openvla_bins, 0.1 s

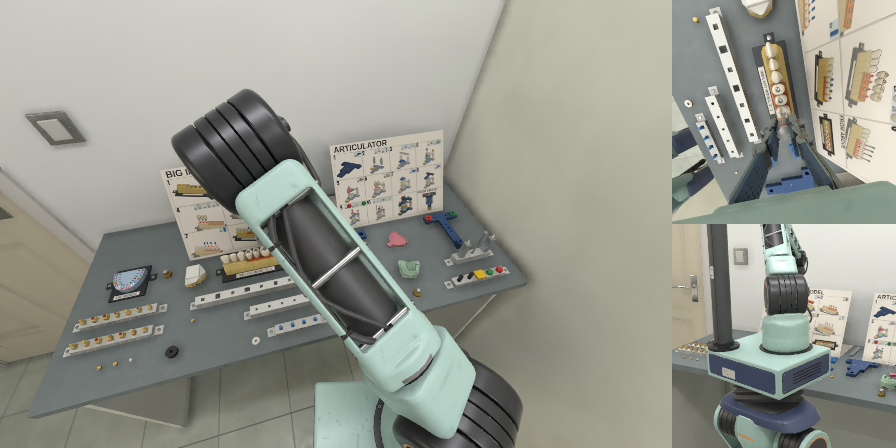R -223 32 778, 1 67 74, -31 -70 64, 17. Base. Camera 741, 0 -67 -74

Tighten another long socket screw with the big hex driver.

133 126 128 127 119 118 1 128 128 128
